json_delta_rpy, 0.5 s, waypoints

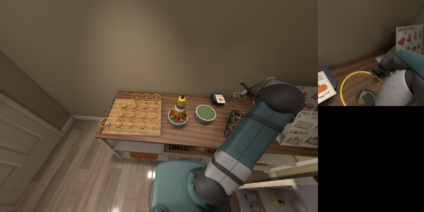R 653 -386 273, 33 18 -93, 47 -88 0, 76, tips 15 3 125, 20 96 127, 4 92 125. Base. Camera 16 180 858, 63 6 -77, 10 -99 0

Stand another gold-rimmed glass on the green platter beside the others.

{"arm": {"position": {"x": -39.0, "y": -83.5, "z": -66.7}, "rotation": {"roll": 0.2, "pitch": 0.0, "yaw": -6.9}, "grip": 0.64, "thumb": {"thumb_x": 0.4, "thumb_y": 14.8, "thumb_z": 0.1}, "index": {"index_x": 0.3, "index_y": -5.8, "index_z": 0.9}, "middle": {"middle_x": -0.3, "middle_y": -9.5, "middle_z": -0.8}}}
